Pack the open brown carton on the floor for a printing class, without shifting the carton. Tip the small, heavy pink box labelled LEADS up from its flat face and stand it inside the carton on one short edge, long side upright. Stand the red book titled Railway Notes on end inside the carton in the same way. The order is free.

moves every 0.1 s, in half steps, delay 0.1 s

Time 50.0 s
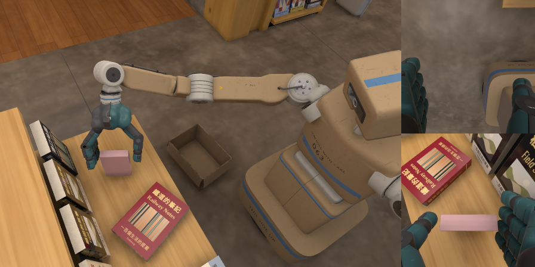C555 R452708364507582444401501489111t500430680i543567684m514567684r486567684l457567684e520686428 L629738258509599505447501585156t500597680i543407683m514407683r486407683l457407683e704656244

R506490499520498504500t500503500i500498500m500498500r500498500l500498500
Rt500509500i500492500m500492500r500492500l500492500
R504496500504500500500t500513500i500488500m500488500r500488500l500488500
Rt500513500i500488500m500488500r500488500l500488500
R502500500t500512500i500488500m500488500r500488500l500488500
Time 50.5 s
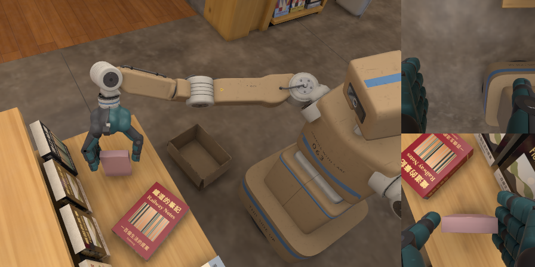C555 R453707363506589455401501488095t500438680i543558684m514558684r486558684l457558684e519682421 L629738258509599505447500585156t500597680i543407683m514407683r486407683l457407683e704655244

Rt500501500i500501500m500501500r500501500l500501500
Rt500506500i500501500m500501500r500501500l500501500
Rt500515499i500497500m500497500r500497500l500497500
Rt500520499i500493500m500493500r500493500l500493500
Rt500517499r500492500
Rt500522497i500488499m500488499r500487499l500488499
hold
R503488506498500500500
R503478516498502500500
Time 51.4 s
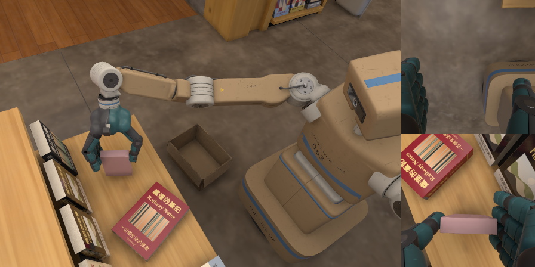C555 R453708363506589455401500488083t500445680i543554684m514554684r486554684l457554684e519682420 L629738258509599505447500585156t500597680i543407683m514407683r486407683l457407683e704655244

R502472544496506502500r500489499
R504470575494510503500
R508472599494512503500
R509472609494510501500
R511474611498508502500 L512494499
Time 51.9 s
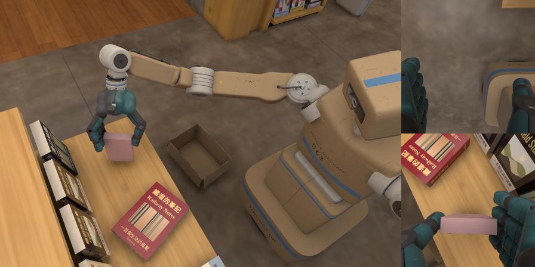C555 R453703380501587452400498495083t500445680i543554684m514554684r486554684l457554684e521685436 L629738258509599505447500585156t500597680i543407683m514407683r486407683l457407683e704655244

R513476611500508502500
R515478610502506500500
R517480610
R517482608504500500500
R519486608
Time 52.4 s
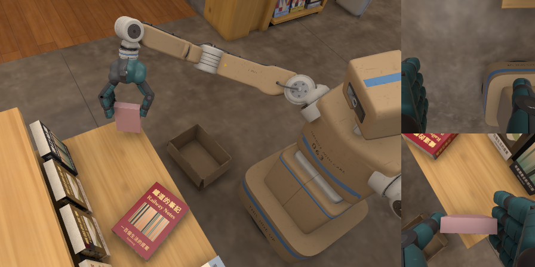C555 R457700410498588452400497500083t500445680i543554684m514554684r486554684l457554684e528680462 L629738258509599505447500585156t500597680i543407683m514407683r486407683l457407683e705657243

R523492606504498500500
R527500607504494498500
R534512601504490498500
R538526595504486498500
R545542582504480498500
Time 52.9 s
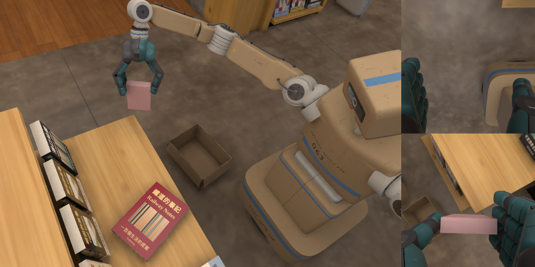C555 R464703438502589454400498493083t500445680i543554684m514554684r486554684l457554684e539671481 L629738258509599505447500585156t500597680i543407683m514407683r486407683l457407683e705657243

R551558568502476498500
R554570551502476498500
R555576539502474498500
R558578527502476498500
R561578519502478498500
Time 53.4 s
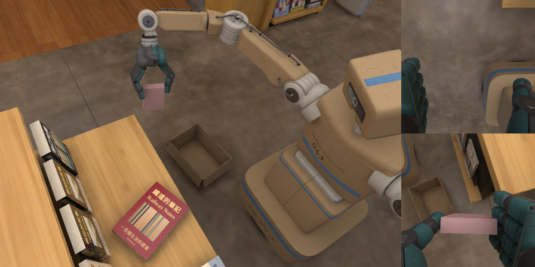C555 R476724453514589456404501471083t500445680i543554684m514554684r486554684l457554684e550663491 L629738258509599505447500585156t500597680i543407683m514407683r486407683l457407683e705658243

R565576515502478498500
R567574512500480498500
R572572508500482498500
R574570506500484500500
R576566504500484500500
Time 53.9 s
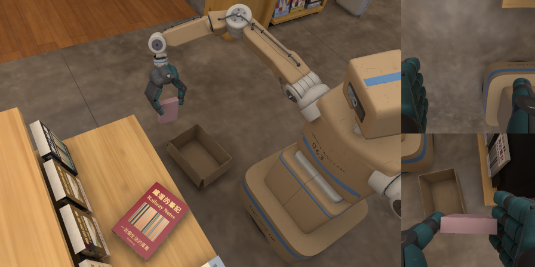C555 R493748456524588459412502453083t500445680i543554684m514554684r486554684l457554684e554658493 L629738258509599505447501585156t500597680i543407683m514407683r486407683l457407683e705658243

R578562502502486498500e499486494
R580562503502486500500e495484490 Le502512498
R582562503502488500500e495488490
R566542503502492500500e498496496
R534512501e498498498 Le500510498
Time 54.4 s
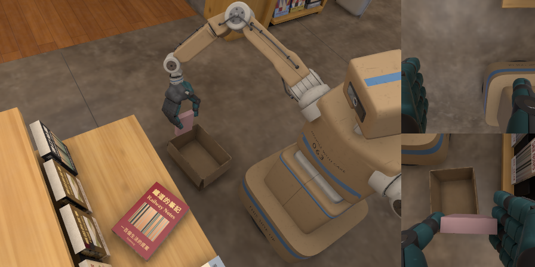C555 R514769456530588462419503442083t500445680i543554684m514554684r486554684l457554684e554652491 L629738258509599505447501585156t500597680i543407683m514407683r486407683l457407683e705658243

R510490501502498502500e496498496
Re496498496 Le500510498
Re496500496 Le500506500
Re496500496 Le500502500
Re496500496 Le500504500
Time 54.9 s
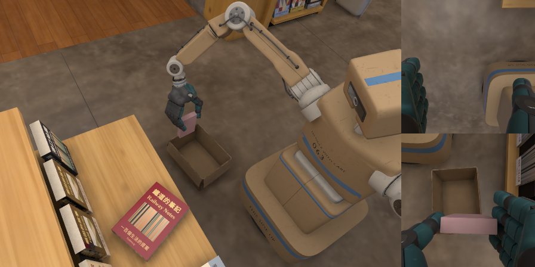C555 R516770456530588463419503441083t500445680i543554684m514554684r486554684l457554684e554652491 L629738258509599505447500585156t500597680i543407683m514407683r486407683l457407683e705659243

Re498500498 Le500506500
Re498500498 Le500506498
R506488502e498500498 L508496499e498508498
R512494503e500504502 Le500506498
R530508506502498500500e509514513 Le500512498
R549524510502496500500e518526526 Le500514498
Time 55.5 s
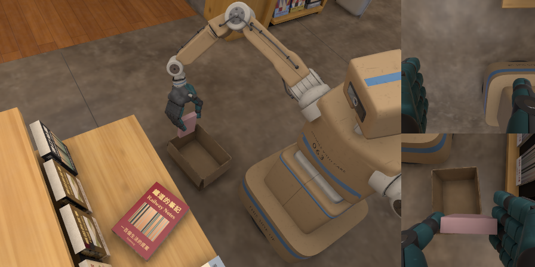C555 R516771456530588463419503441083t500445680i543554684m514554684r486554684l457554684e554652492 L629738258509599505447500585156t500597680i543407683m514407683r486407683l457407683e705658243

R562536507502494500500e527538534 Le500514498
R564542499502492502500e535550541 Le500514498
R557540491500492504500e537554539 Le500514498
R543530490500494506500e530548531
R525514492e521532518 Le500516498
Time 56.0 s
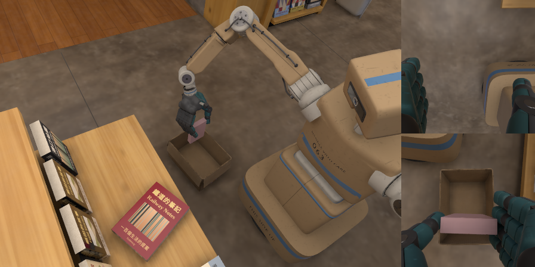C555 R531783456532589466423503436083t500445680i543554684m514554684r486554684l457554684e562663501 L629738258509599505447500585156t500597680i543407683m514407683r486407683l457407683e705658243

R510498495e509518509 Le500500500
Re502508502 Le500496500
Re500506500 Le500498500
R502490502500500502500e500506500 Le500498500
Re500506500 Le500498500
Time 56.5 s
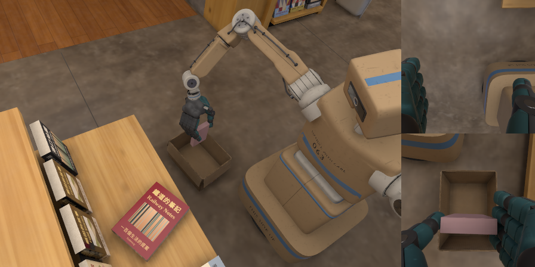C555 R534786454530589466424501435083t500445680i543554684m514554684r486554684l457554684e565667503 L629738258509599505447500585156t500597680i543407683m514407683r486407683l457407683e705660243

Re500506500 Le500498500
Re502510502 Le500498500
R500500500e513536511 Le500498500
R498514496e528572520 Le500498500
R498538496e542618522 L506496500e500498500
R498562496e547646510 Le500498500
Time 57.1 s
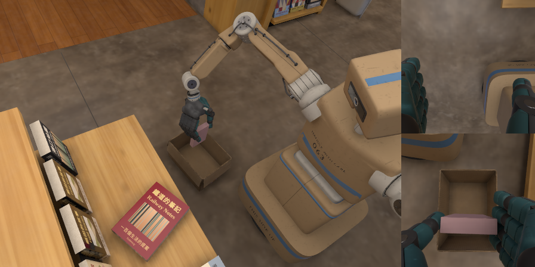C555 R533789454530589466424501435083t500445680i543554684m514554684r486554684l457554684e568674506 L629738258509599505447500585156t500597680i543407683m514407683r486407683l457407683e705660243

R500580496498500502500
R502586498 Le500508498
R502588500 Le500496500
R500588502 Le502506500
R502582502 Le504518498
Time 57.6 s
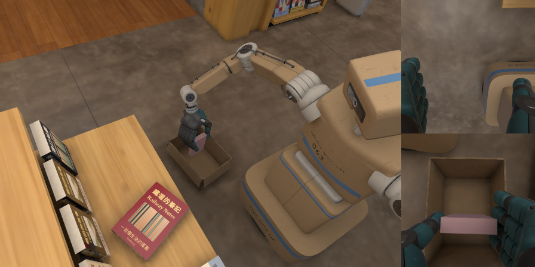C555 R532812453530589465424500434083t500445680i543554684m514554684r486554684l457554684e579710503 L629738258509599505447501585156t500597680i543407683m514407683r486407683l457407683e704658243

R502574500 Le504516498
R502552500 Le504514498
R500528502 Le502512498
R500508502502500502500 Le504512498
R500496502 Le504514498
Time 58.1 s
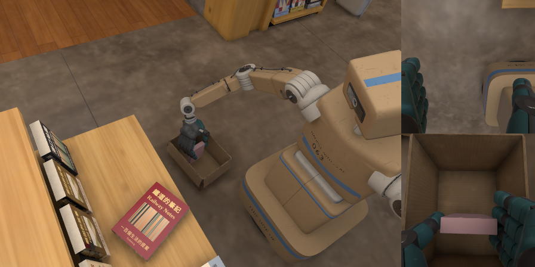C555 R533831453530589465425500434083t500445680i543554684m514554684r486554684l457554684e581728493 L629738258509599505447500585156t500597680i543407683m514407683r486407683l457407683e704658243

L508496499500500502500e504516498
Le504516498
hold
hold
hold
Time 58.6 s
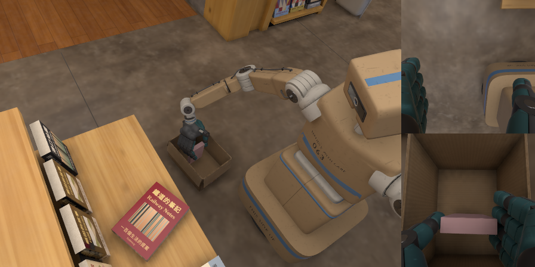C555 R533832453530589466424500434083t500445680i543554684m514554684r486554684l457554684e581728492 L629738258509600505447500585156t500597680i543407683m514407683r486407683l457407683e705659243

R498492502 L508496499
R496492502
hold
hold
hold
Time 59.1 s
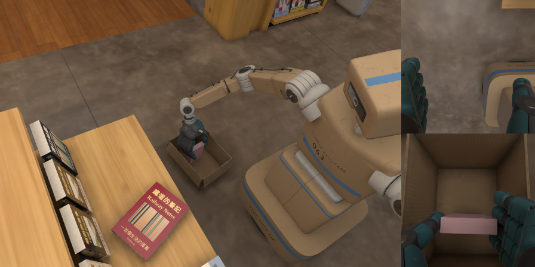C555 R532832453529589466424500434083t500445680i543554684m514554684r486554684l457554684e581728492 L629738258509600505447500585156t500597680i543407683m514407683r486407683l457407683e705658243

R500494500
R500498500
R500502500
R500502500
R500502500
R500502502
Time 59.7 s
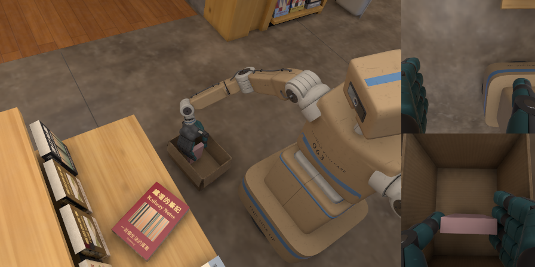C555 R532834453530589466424500434083t500445680i543554684m514554684r486554684l457554684e581730491 L629738258509600505447500585156t500597680i543407683m514407683r486407683l457407683e705658243

R500502502
R500500500
R500500500
R500502500
R500502500
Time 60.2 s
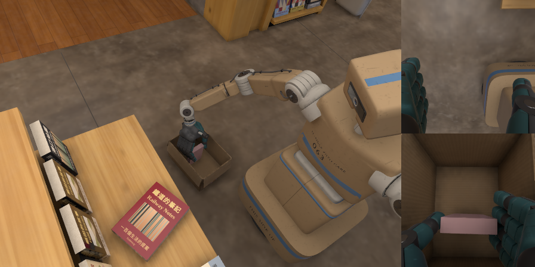C555 R532836453530589466424500434083t500445680i543554684m514554684r486554684l457554684e581732489 L629738258509600505447500585156t500597680i543407683m514407683r486407683l457407683e705658243

R500492502
hold
R502492500
hold
R500492500
